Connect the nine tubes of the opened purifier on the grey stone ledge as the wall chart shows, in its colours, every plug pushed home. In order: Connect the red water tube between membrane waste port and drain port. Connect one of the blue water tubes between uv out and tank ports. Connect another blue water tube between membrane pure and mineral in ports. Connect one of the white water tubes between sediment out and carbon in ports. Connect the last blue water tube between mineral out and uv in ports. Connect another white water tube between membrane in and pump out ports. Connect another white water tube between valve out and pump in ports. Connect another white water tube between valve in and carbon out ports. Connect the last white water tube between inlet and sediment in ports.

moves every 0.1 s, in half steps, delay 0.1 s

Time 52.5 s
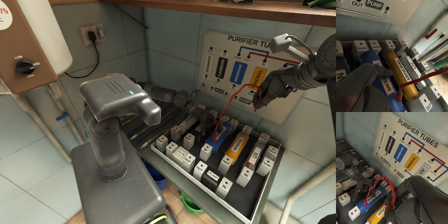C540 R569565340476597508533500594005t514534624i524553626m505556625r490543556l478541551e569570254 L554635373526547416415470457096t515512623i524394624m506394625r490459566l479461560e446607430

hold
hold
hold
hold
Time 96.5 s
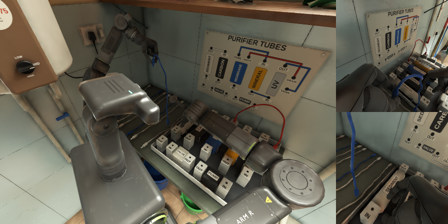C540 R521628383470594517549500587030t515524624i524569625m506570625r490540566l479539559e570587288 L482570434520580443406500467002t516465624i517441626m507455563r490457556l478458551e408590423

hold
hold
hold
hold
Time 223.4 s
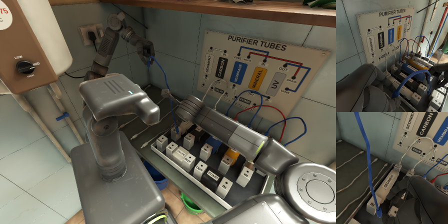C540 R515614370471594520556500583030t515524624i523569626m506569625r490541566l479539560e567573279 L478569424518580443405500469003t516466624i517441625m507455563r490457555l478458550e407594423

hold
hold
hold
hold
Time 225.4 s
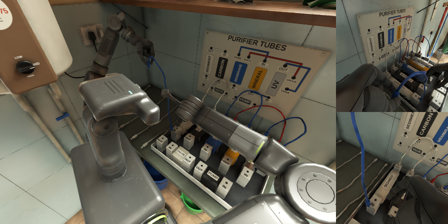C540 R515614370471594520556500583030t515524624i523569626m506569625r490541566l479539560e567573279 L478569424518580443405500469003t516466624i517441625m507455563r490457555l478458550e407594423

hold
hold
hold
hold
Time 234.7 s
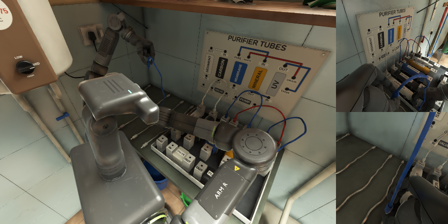C540 R496638388473594521557498582030t515524624i523569626m506569625r490541566l479539560e556581307 L478569424518580443405500469003t515466624i516442624m507454563r490457555l478458550e407593423

hold
hold
hold
hold
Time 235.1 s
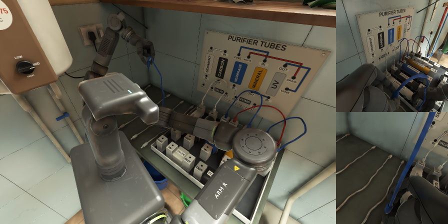C540 R496638388473594521557498582030t515524624i523569626m506569625r490541566l479539560e556581307 L478569424518580443405500469003t515466624i516442624m507454563r490457555l478458550e407593423

hold
hold
hold
hold
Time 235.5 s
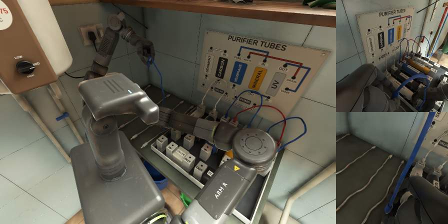C540 R496638388472594521557498582030t515524624i523569626m506569625r490541566l479539560e556581307 L478569424518580443405500469003t515466624i516442624m507454563r490457555l478458550e407593423

hold
R500500496t500502501i500496500m500497500
Rt500504501i500494500m500495500
Rt500504500i500494500
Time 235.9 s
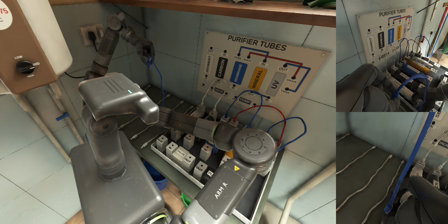C540 R496638388472594521557498582029t515524624i523569626m506569625r490541566l479539560e556581307 L478569424518580443405500469003t515466624i516442624m507454563r490457555l478458550e407593423

Rt500506500i500494500m500495500
Rt500506500i500494500m500495500
Ri500494500m500495500
Rt500505500i500493500m500495500
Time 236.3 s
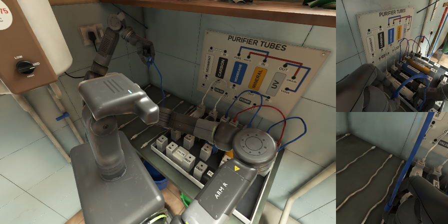C540 R496638388472594521557498582016t515530625i523561626m506562625r490541566l479539560e556581307 L478569424518580443405500469003t515466624i516442624m507454563r490457555l478458550e407593423

Rt500506500i500493500m500495500
Rt500502500i500496500m500495500
Rt500501499i500499499m500497500
Rt501510497i499493498m500497498l500500499
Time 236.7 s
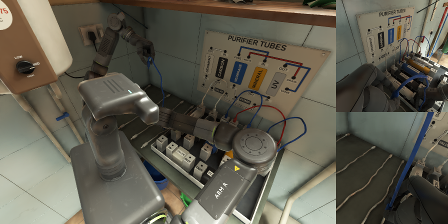C540 R496638388472594521557498582008t515533626i524556627m506557626r490541566l479539560e556581307 L478569424518580443405500469003t515466624i516442624m507454563r490457555l478458550e407593423

Rt501518494i498491496m500495496r500500497l500500497
Rt502520493i498490496m500494496
Rm500493496r500500497
Rm499492496r500500497l501501498
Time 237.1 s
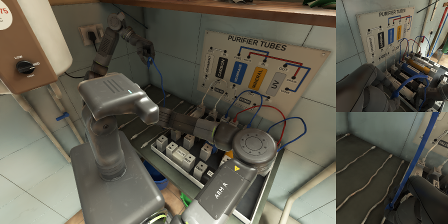C540 R496638388473594521557498582005t515535624i524554626m506557625r490540564l479539557e556581307 L478569424518580443405500469003t515466624i516442624m507454563r490457555l478458550e407593423

Rt502517494i497490496m499491496l501501498
Rr500500497l501501498
Rr500501497l500500498
hold
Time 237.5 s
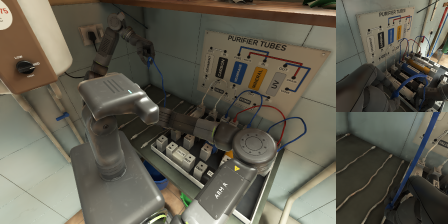C540 R496638388473594521557498582005t515536624i524554626m506558625r490540560l479540555e556581307 L478569424518580443405500469003t515466624i516442624m507454563r490457555l478458550e407593423

Rt502518494r500501497l500500498
Rm500490496l500501498
Rr500501498
Rl500501499
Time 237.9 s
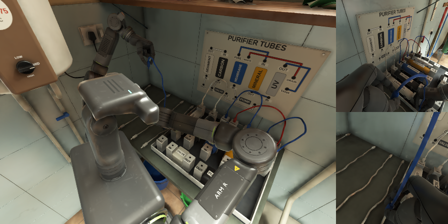C540 R496638388473594521557498582005t515536624i524554626m506557625r490542557l478541552e556581307 L478569424518580443405500469003t515466624i516442624m507454563r490457555l478458550e407593423

Rt503519493i498489496m499490495r500501499l500501499
hold
hold
hold
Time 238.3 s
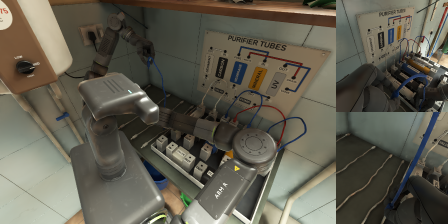C540 R496638388473594521557498582004t515536624i525553626m506557625r490542556l478542551e556581307 L478569424518580443405500469003t515466624i516442624m507454563r490457555l478458550e407593423

hold
hold
hold
hold
hold
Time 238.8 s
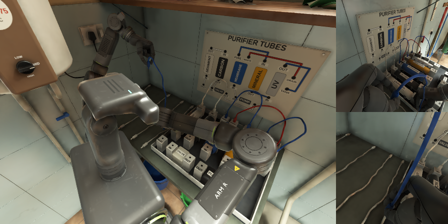C540 R496638388473594521557498582004t515536624i525552625m505557625r490542556l478542551e556581307 L478569424518580443405500469003t515466624i516442624m507454563r490457555l478458550e407593423

hold
Rt501517494i497494498m500488494
hold
hold
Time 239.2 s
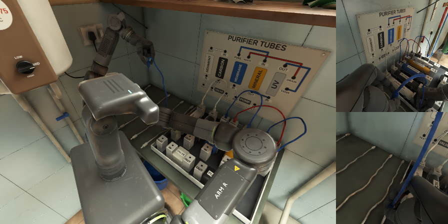C540 R496638388473594521557498582002t516537624i524551625m505558625r490542556l478542551e556581307 L478569424518580443405500469003t515466624i516442624m507454563r490457555l478458550e407593423

Ri498493497m500490495
hold
hold
R506490494 L509490489
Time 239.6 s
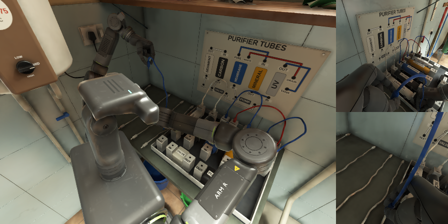C540 R496638388473594521557498582002t516538624i524552625m505558626r490542556l478542551e556581307 L478569424518580443405500469003t515466624i516442624m507454563r490457555l478458550e407593423

R514480488t501516494i497492496m500488494 L521484477
R530466476 L541480459501498498500
R544460466498498499500 L558484442e516480500
R558456458 L574496428503496499500
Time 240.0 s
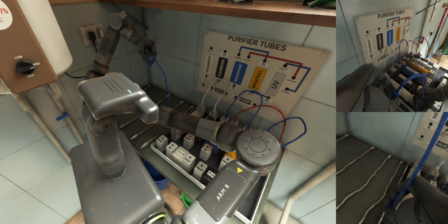C540 R498635386472594521557498582002t516538624i524552625m505558626r490542556l478542551e558580304 L481567421519580443405500469003t515466624i516442624m507454563r490457555l478458550e409592423

R566458451499498497500 L582508418
R573462448499498497500 L585522416503496499500
R574470446 L583530417t502484495i502513496
R577474446 L583540417501496498500t502481493i503516494e524488503
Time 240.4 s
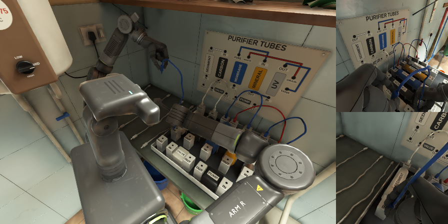C540 R510628378474594520556498583002t516538624i524552625m505558626r490542556l478542551e565578290 L496568407520581445406501467003t515466624i516442624m507454563r490457555l478458550e413589424

R578476444499498497500 L581542416501496498500t502478492i503519492
R578480444 L580546417503496499500t503477490i504523489
R578482444498498496500e525510412 L579548419503496499500t503474489i505526488
R578484444e519512414 L579554422t503473487i505526487
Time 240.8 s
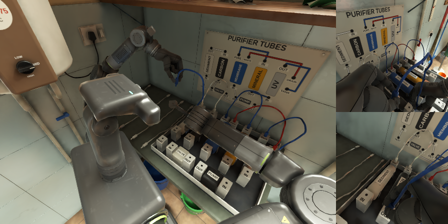C540 R525623368475595520555497584002t516538624i524552625m505558626r490542556l478542551e572579274 L512576392521582446406501465002t516465623i516441625m507454563r490457555l478458550e419586425

R578484444e515514413 L578554421501496498500t503476489i505524489
R579488442499498497500t500515494i497492497 L578556421501496498500t503473487i505526487
R579490442 L576558420503496499500t503473488
R579492442499498497500 L575560421503496499500e573472490
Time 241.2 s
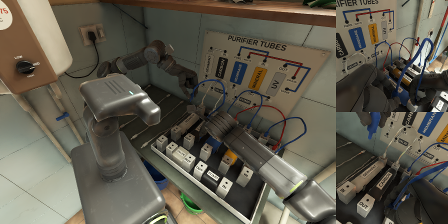C540 R540621357475595518554498584002t516538624i524552625m505558626r490542556l478542551e575583257 L527586377523582448407502463002t516465623i516442625m507454563r490457555l478458550e429583425

R578494444 L574562423503496499500e575472487
R579496445499498497500 L572564426501496498500e581474481
R578498444 L572568426501496498500
R578502444498498496500 L571570428503496499500
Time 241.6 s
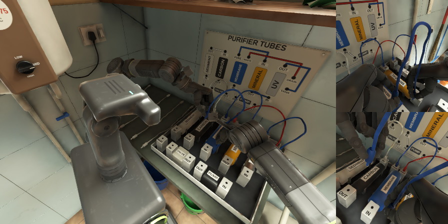C540 R555620347476595518553497585002t515538624i524552625m505558626r490542556l478542551e576588242 L542599363524583449408502461002t516465623i516442625m507454563r490457555l478458550e444578423

R578506444 L569572432503496499500
R577514446i498493497m501487493 L564578436503496499500
R573520448499498497500 L560582443501496498500
R563528456e489524456 L551582449501496498500e581516469
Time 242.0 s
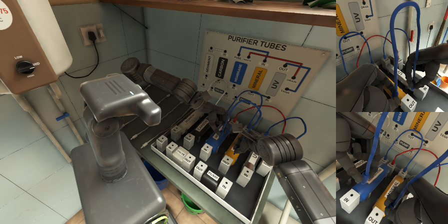C540 R571621336478596517552497585002t515538624i524552625m505558626r490542556l478542551e574594230 L555613350525584451409503459002t516465623i516442625m507454563r490457555l478458550e462577418

R555532463 L544578458501496498500e570520472
R537530473499500497500 L528562473
R522524483 L516544484t502476490i504524489
R509512493 L506520494501498498500t501484495i502516494m500500499
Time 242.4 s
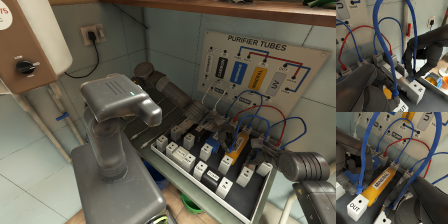C540 R582628329478596517551496586003t514537624i524551625m507559626r490542556l478542551e572599223 L564628342526584452410503457002t516465623i516442625m507454563r490457555l478458550e476580413

R501504498498500499500 Lt500489497i501511496
L496498500t501489496
Lt501488496
R497496501t503516495i498495499 Lm500500501
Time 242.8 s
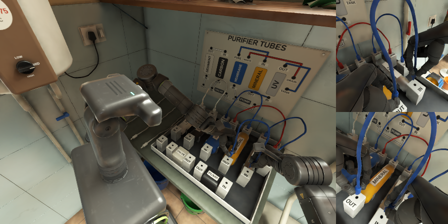C540 R583630328479596516551497586003t514537624i524551625m507559626r490542556l478542551e572600222 L565631341527584453410504456003t515466624i516441625m507454562r490457555l478458550e478582412

hold
R496496502
R495496504i498493497m498490496r499501499 L495498504
R494496506t501513496m498491497
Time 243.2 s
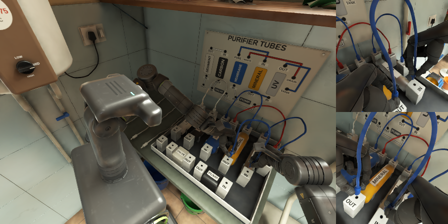C540 R583629328479596516551497586003t515537624i523551626m508559626r490542556l478542551e572600223 L565631341527584453410504456003t515466624i516442625m507455563r490457555l478458550e478582412

L495500504
Ri499494498
hold
Rt502514495
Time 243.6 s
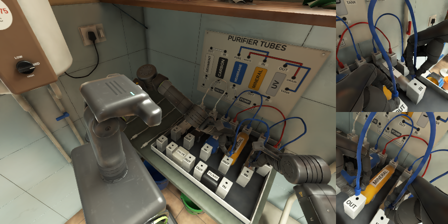C540 R583629328479596516551497586002t515537624i524550625m506559626r489543556l478542551e572600223 L565631341527584453410504456003t515466624i516442625m507455563r490457555l478458550e478582412

Rm500490496
Rt502515495i497494497
Ri497493497
Rm500489495
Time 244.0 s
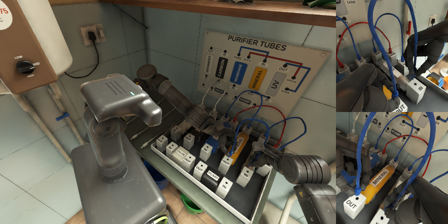C540 R583629328479596516551497586002t515538624i525551626m506559627r489543556l478542551e572600223 L565631341527584453410504456003t515466624i516442625m507455563r490457555l478458550e478582412

hold
hold
Rt502516494
Ri497492497
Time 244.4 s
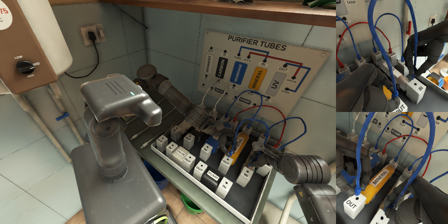C540 R583629328479596516551497586002t514538624i524551625m507560627r489543556l478542551e572600223 L565631341527584453410504456003t515466624i516442625m507455563r490457555l478458550e478582412

Rt503517494
Rm499488494
hold
hold
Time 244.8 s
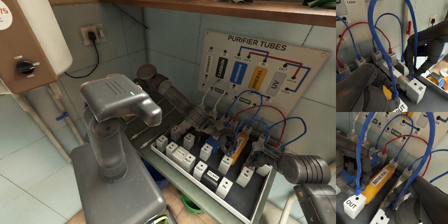C540 R583629328479596516551497586002t514538624i524551626m507560627r489543556l478542551e572600223 L565631341527584453410504456003t515466624i516442625m507455563r490457555l478458550e478582412

Rt503518493i497491496
Rm500488494
hold
hold
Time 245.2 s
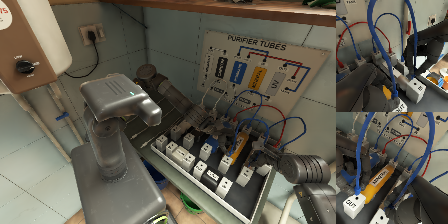C540 R583629328479596516551497586002t514538624i524551625m506559626r489543556l478542551e572600223 L565631341527584453410504456003t515466624i516442625m507455563r490457555l478458550e478582412

hold
hold
hold
hold
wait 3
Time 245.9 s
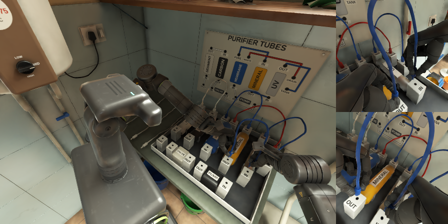C540 R583629328479596516551497586002t514538624i523550625m506560626r489543556l478542551e572600223 L565631341527584453410504456003t515466624i516442625m507455563r490457555l478458550e478582412

hold
hold
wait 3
Rt505518493i498492497m499487494
hold
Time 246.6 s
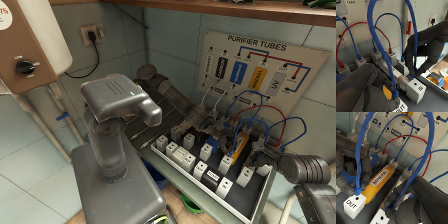C540 R583629328479596516551497586002t514538624i523550625m506560626r489543556l478542551e572600223 L565631341527584453410504456003t515466624i516442625m507455563r490457555l478458550e478582412

hold
hold
hold
hold
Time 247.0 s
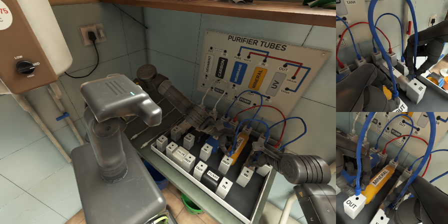C540 R583629328479596516551497586002t515538624i524551626m506559626r489543556l478542551e572600223 L565631341527584453410504456003t515466624i516442625m507455563r490457555l478458550e478582412

hold
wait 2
R494500499499500495500 L499502502495500501500
R489506496497500486500t502517493i497491496 L498506503490500501500
R484510492493500480500 L500510504486500501500
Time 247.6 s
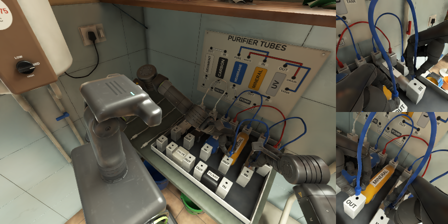C540 R583630328481597516551496586002t515538624i524551626m506559626r489543556l478542551e572600223 L565632341526583451410503456003t515466624i516442625m507455563r490457555l478458550e478583412

R485512491493502477500 L498512503487500499500
R486512492494502483500 L498512503491500499500
R491512495496500488500 L497510501
R494512499 L497508501
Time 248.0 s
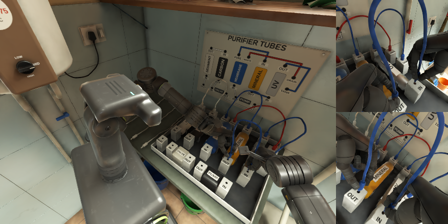C540 R581632326493599512551493586002t515538624i524551625m506559626r489543556l478542551e572599222 L565634342526579445410499456003t515466624i516442625m507455563r490457555l478458550e477587415

R496512500 L497510501
R496514500 L497510501
R497512501 L497512501
R497512501 L497510501
